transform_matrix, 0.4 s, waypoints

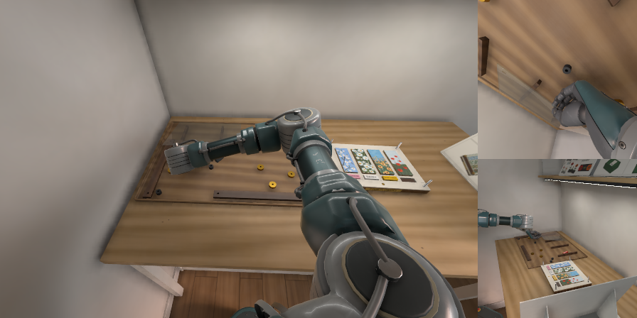R 639 -272 71, 80 -60 -5, -5 2 -100, 0, tips 16 48 122, 21 60 124, 4 60 124, -12 60 120, -27 59 108. Base. Head -38 46. Camera 118 -53 560, 54 -42 -72, -61 -79 0
matrix: -0.598 -0.050 0.800 0.639 -0.801 0.016 -0.598 -0.272 0.017 -0.999 -0.050 0.071; gripper: 0.000; thumb: 0.016 0.048 0.122; index: 0.021 0.060 0.124; middle: 0.004 0.060 0.124; ring: -0.012 0.060 0.120; little: -0.027 0.059 0.108
base: 0.000 0.000 0.000
head: -0.662 0.804

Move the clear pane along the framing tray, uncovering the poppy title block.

matrix: -0.598 -0.243 0.764 0.639 -0.802 0.182 -0.570 -0.274 -0.001 -0.953 -0.303 0.055; thumb: 0.016 0.050 0.120; index: 0.021 0.058 0.123; little: -0.027 0.059 0.109
